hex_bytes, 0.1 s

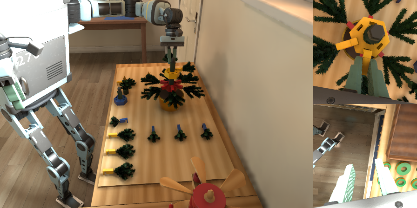R -348 313 425, 0 100 0, 41 0 -91, 34. L 76 456 943, 0 94 -34, -100 -3 -6, 11. Base. Camera 700, 0 61 79, 100 0 0

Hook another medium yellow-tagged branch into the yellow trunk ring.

800800800800800800B167F3803823800800800FFF800800800
